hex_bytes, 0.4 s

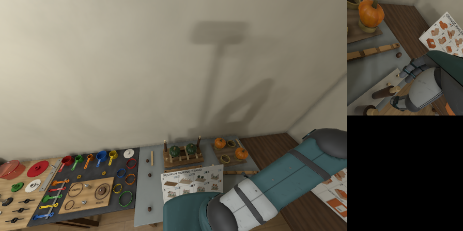R 499 840 223, -13 99 -6, 90 14 42, 41, tips 15 19 124, 24 75 126, 6 75 126. Base. Camera 1033, 0 68 73, 100 0 0

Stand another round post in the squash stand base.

7FD82F8FB80080F7F9913800800800800800800800800800800800800
